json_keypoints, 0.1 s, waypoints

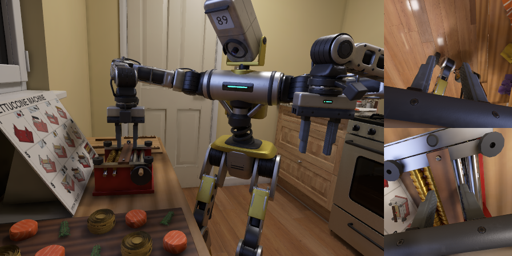R 419 -260 118, 0 1 -100, -60 80 1, 38. L 401 270 197, 0 0 -100, 31 -95 0, 40. Base. Camera 969 240 341, -88 -43 -22, -45 89 5
{"right": {"points": [418.9, -260.9, 238.0, 436.5, -282.8, 117.8, 401.8, -236.4, 118.2]}, "left": {"points": [401.0, 270.2, 317.5, 410.2, 241.6, 197.5, 391.6, 299.1, 197.5]}, "base": [0.0, 0.0, 0.000]}

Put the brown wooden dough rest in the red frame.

{"right": {"points": [363.7, -255.4, 306.9, 384.4, -275.7, 186.9, 344.6, -233.6, 187.0]}, "left": {"points": [400.8, 270.3, 317.6, 409.9, 242.0, 197.5, 391.6, 298.7, 197.6]}}
